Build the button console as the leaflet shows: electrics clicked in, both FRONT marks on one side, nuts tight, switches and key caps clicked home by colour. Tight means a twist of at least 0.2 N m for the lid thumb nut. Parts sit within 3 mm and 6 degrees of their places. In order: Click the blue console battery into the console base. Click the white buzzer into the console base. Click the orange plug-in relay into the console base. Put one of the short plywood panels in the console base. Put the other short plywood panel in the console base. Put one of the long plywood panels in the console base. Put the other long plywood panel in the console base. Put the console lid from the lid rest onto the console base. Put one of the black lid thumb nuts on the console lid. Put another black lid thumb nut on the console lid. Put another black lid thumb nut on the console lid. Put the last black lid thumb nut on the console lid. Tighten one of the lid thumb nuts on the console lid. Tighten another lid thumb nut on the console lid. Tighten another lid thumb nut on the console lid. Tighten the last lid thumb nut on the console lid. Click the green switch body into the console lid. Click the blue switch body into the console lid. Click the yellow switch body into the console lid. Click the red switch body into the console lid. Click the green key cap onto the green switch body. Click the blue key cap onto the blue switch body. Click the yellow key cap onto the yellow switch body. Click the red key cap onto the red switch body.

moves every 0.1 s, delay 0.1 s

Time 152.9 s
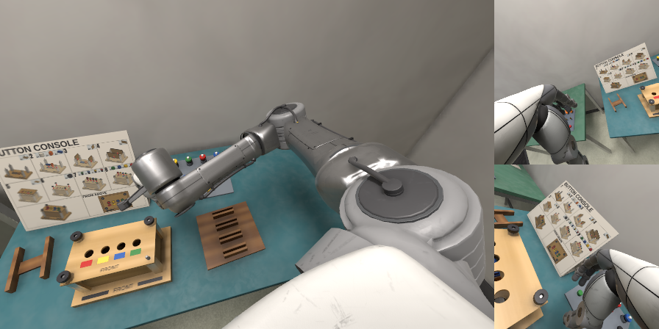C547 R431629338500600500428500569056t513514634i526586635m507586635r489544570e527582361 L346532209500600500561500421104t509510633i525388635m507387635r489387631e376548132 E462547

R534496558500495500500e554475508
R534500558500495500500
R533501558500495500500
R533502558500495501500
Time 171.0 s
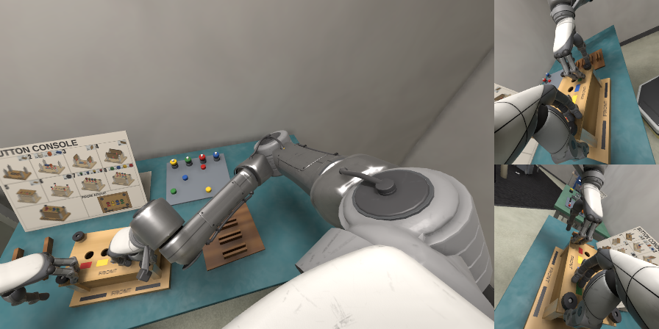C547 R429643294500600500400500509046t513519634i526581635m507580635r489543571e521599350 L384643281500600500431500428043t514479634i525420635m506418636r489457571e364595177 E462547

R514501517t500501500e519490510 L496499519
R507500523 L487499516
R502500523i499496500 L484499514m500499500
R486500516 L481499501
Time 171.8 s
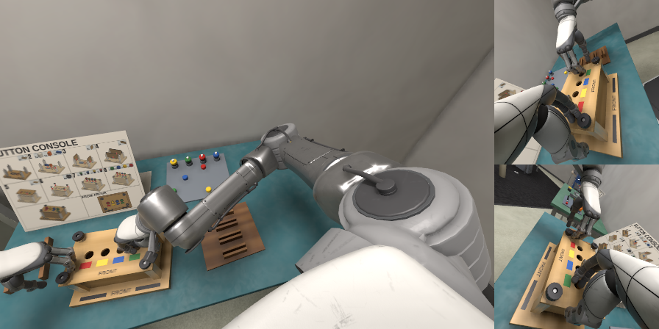C547 R427643301501600500400501510043t514521634i525580635m507580635r489543571e523596352 L378643284500600500431500428046t514479634i525415636m507419635r489457571e364594180 E462547

R503499479 L519499485i501506500
R516499484 L524499500i500504500m500505500
R527499489e517504502 L524499516i500501500
R524500504e521497506 L511499522
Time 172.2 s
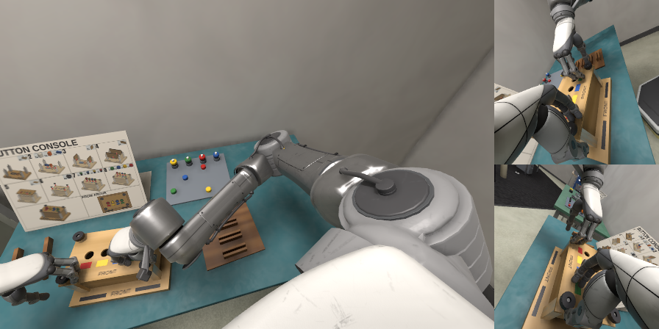C547 R430643294500600500400500510044t514520634i526581635m507580635r489543571e523599351 L385643282500600500431500428043t514479634i526420636m507419635r489457571e365596180 E462547

R514501517e519491509 L495499519
R507500523i500499500 L486499516m500499500
R503500520 L487499513
R493499504 L494499499
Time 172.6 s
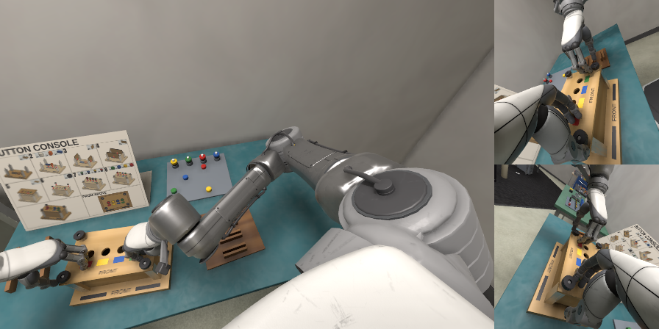C547 R435643299500600500400500510044t514521634i526582636m507580635r489543571e529596354 L383643288500600500431500428046t513482635i526420635m506420636r489457571e364596186 E462547

R485499488 L499499483
R487498485 L501499482
R495499492
hold
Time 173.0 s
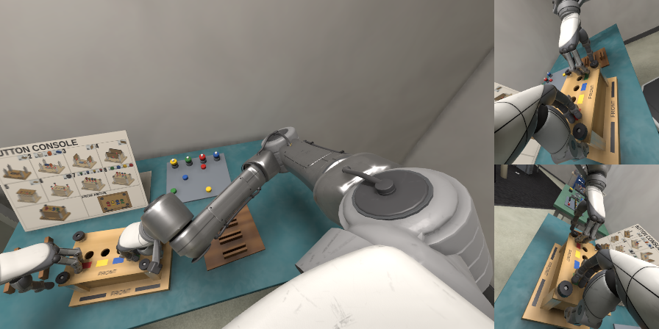C547 R431643298500600500400500510043t514521634i526581636m507580635r489543571e524597353 L382643285500600500431500428043t514479634i526420635m506419636r489457571e364595182 E462547

hold
hold
hold
L500499498
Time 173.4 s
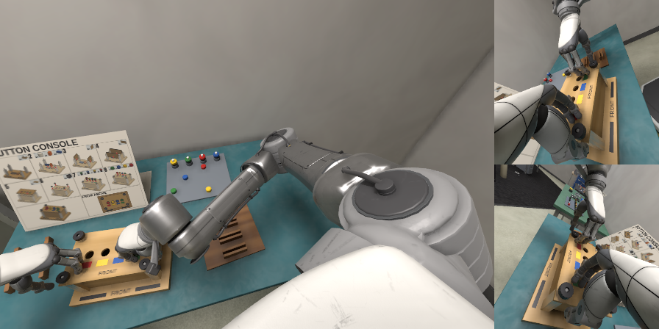C547 R430643298500600500400500510043t514521634i526581636m507580635r489543571e524597352 L382643285500600500431500428043t514479634i526420635m506419636r489457571e364595182 E462547

hold
hold
hold
R510498484 L513498500
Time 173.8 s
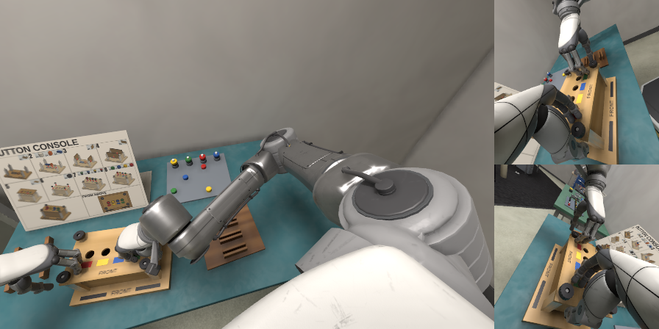C547 R431643298500600500400500510043t514521634i526581636m507580635r489543571e524597352 L382643285500600500431500428043t514479634i526420635m506419636r489457571e364595182 E462547

R517498471 L522498500
R516498484e502505497 L512498504
R510499507 L495499510
R507500521 L486499515
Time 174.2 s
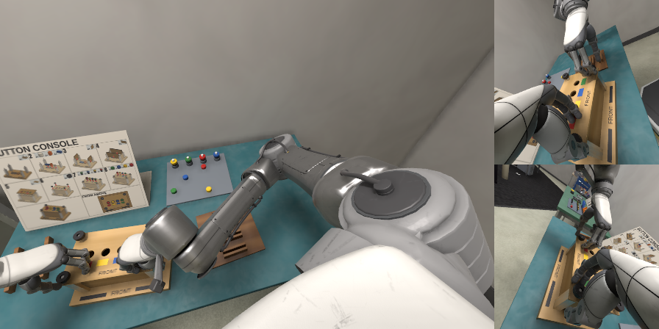C547 R435643291500600500400500510046t514521634i526581636m507586636r489543571e524600350 L386643286500600500431500428044t514479634i526420635m506419636r489457571e364596183 E462547

R503500524m500492498 L486499515
R489500519i498494499 L483499502
R475500509i498492499m500499500 L481499486
R477498493i500498500m500501501 L491499478
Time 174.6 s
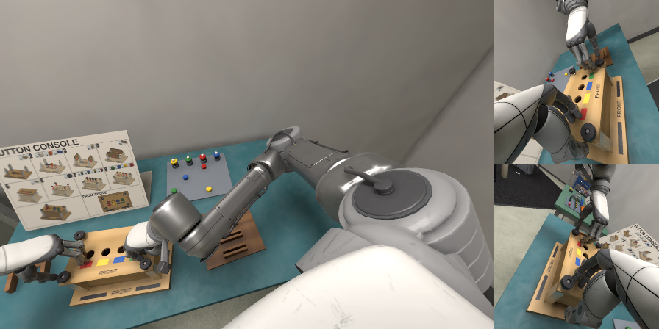C547 R432643299500600500400500510043t514521634i525581635m507579635r489543571e525596352 L378643288500600500431500428043t514479634i526420635m506419636r489457571e363594184 E462547

R490498482 L505499478
R498499478i501501500m500501500e486506493 L515499481
R502499480i500501500 L519499485
R515499483 L523500500i500503500m501504499
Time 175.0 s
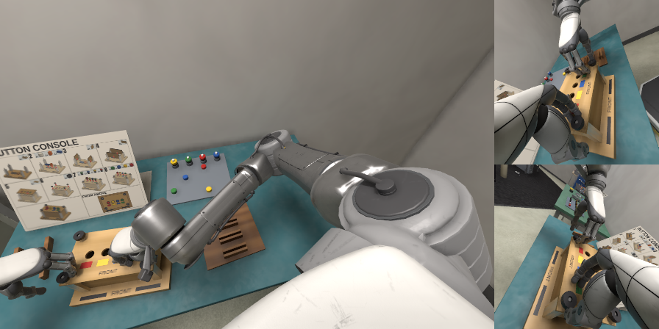C547 R428643293500600500400500510046t513518634i526580635m507580635r489543571e518599350 L380643281500600500431500428046t514479634i526419636m506415636r489457571e364593177 E462547

R527499491 L523500515m501505499
R524500505 L511499521
R514500518 L495499519m500500499
R507501524m499495499 L486499516i500499500m500499500
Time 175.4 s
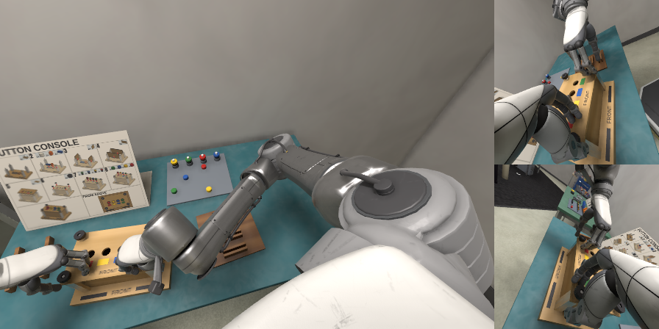C547 R435643291499600500400499509047t514521634i526580635m508587636r489543571e526600351 L386643286500600500431500428043t514480634i526420636m507420635r489457571e364596184 E462547

R503501524m499492499 L485499514
R488500518i498493499e495488506 L483499501
R474499508i498492499m500499500e477492501 L481499486
R477498492i500498500m500501500e474499496 L491499478
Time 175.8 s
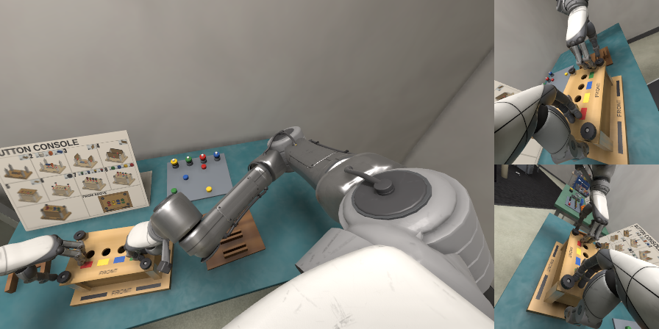C547 R432643299500600500400500510043t514521634i525581635m507579635r489543571e524595353 L378643288500600500431500428044t514479634i526419636m507419635r489457571e362594184 E462547

R490499482 L505499478
R498499479i501501500 L516499481
R502499479i500501500 L519499485i500506499
R515499483 L523500500m500504499
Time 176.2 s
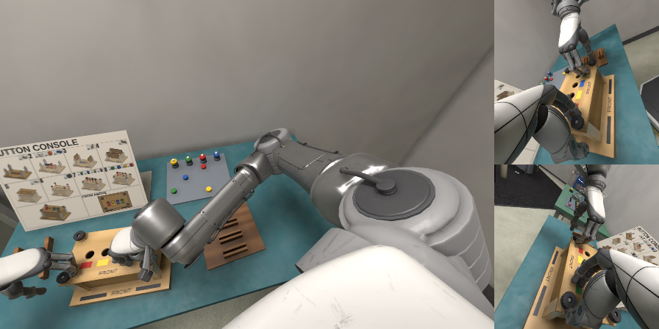C547 R428643294500600500400500510046t513518634i526580635m507580635r489543571e520597351 L380643282500600501431500428047t514479634i526417636m506416636r489457571e364593178 E462547

R526499491t501504500 L522499515i500501500m500505499
R524500505t500501500 L511499521m500502500
R514500518 L496499519i500499500
R508501524 L487499516m500499500
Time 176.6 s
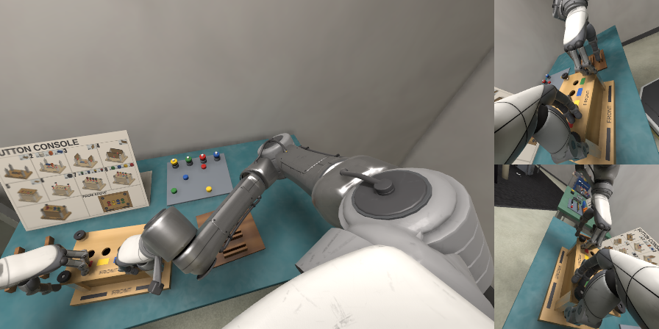C547 R435643292499600500400499509046t514522634i525580635m507586636r489543571e525599351 L386643286500600500431500428044t514480634i526420636m507420635r489457571e364596184 E462547

R503500523m499493499e513485511 L485499514
R488500518i498493500 L482499501
R474500508i498492500m500499500 L481499486
R477498493i500498500m500501500 L491499478e501497482
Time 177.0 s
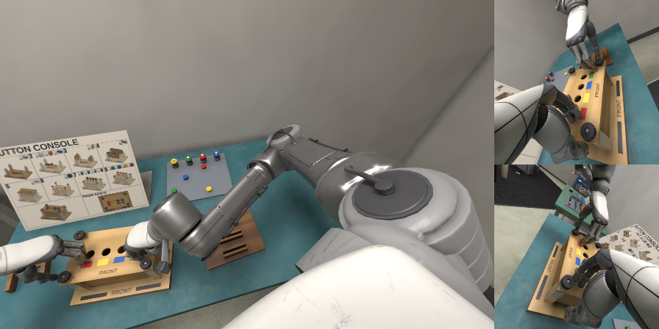C547 R434643299500600500400500510043t514521634i526582635m506580635r489543571e528595353 L379643289500600500431500428044t514479634i526419635m507419635r489457571e363595186 E462547

R490498482 L505499479
R498499478i501501500 L516499481
R502499479i500501500 L519499485i500505500
R515499483 L523500499i500504500m501503500
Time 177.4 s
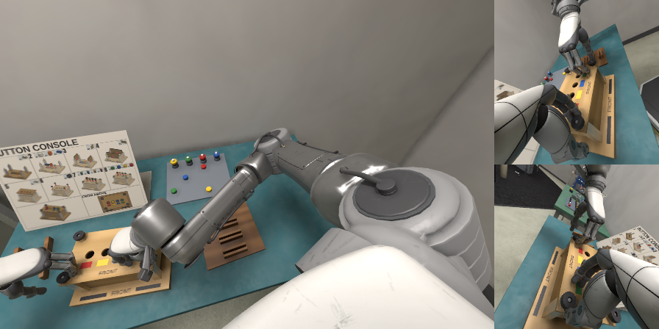C547 R428643293500600500400500510047t513518634i526580636m506581635r489543571e518598350 L380643281500600500431500428046t514479634i525418635m506415636r489457571e364594177 E462547

R527499491 L523500515i500501500m501505499
R524500505 L510499521m500502500
R513500518e519489511 L495499519i500499500
R507501524m500495499 L487499516
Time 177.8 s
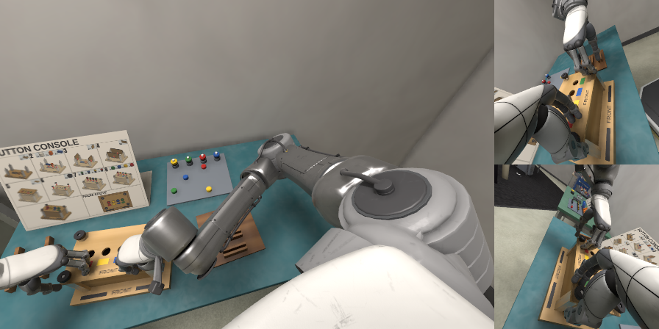C547 R435642291499600500400499510046t514521634i525580636m507585636r489543571e524600351 L386643286500600500431500428043t514479634i525420635m507420635r489457571e365597183 E462547

R503501523m500493499 L485499514m500499500
R488500517i498493499 L482498501
R474499508i499492499m500499500 L481498486
R477498493i500498500m500501500 L492499478
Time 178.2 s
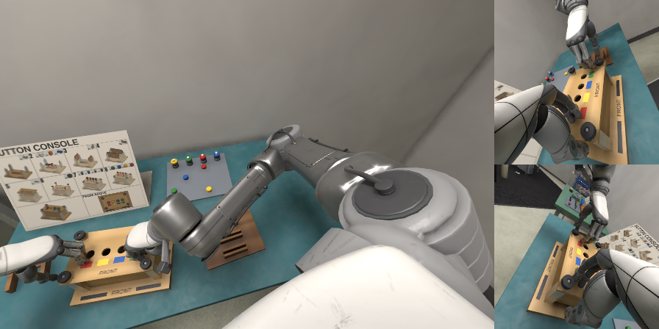C547 R434643299500600500400500510043t514521634i526582635m507580635r489543571e528595353 L379643289500600500431500428044t514479634i525419635m507419635r489457571e363596186 E462547

R490499482i500501500 L506500478
R498499479 L515499481
R503499479i500501500 L519498485i500505500
R515499483e501505497 L523499500i500504500m501504500
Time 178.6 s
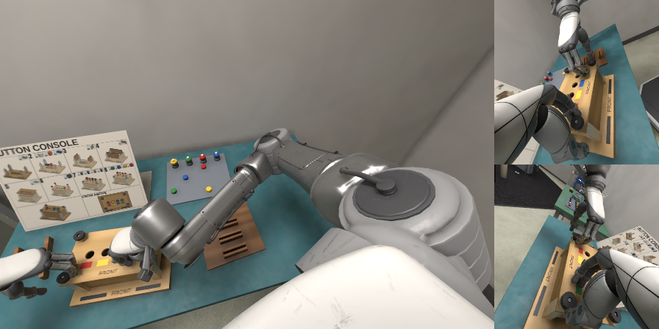C547 R428643293500600500400500510047t513518634i525581635m507581635r489543571e518598350 L380643281500600500431500428046t514479634i525418636m506415636r489457571e364594177 E462547

R526499491 L523500515i500501500m501505499
R524500505 L510500521
R514500518 L495499519i500499500
R507500524 L487498516m500499500
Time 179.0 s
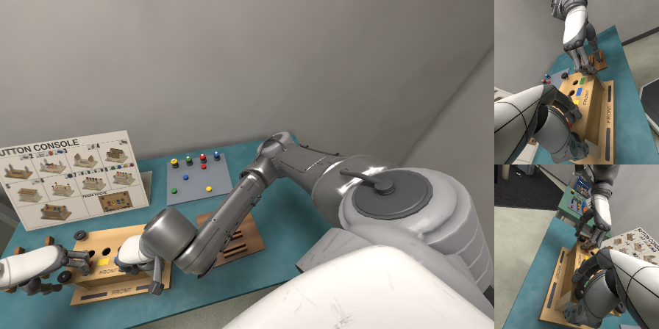C547 R435643292499600500400499510047t514521634i525581635m508587636r489543571e525598352 L386644286500600500431500428043t514479634i525420636m507420635r489457571e364597184 E462547

R503501523m499493499 L486498514
R488500517i498493500 L483499501
R474499508i498492499m500499500 L480499486
R477498493i500498500 L491499478
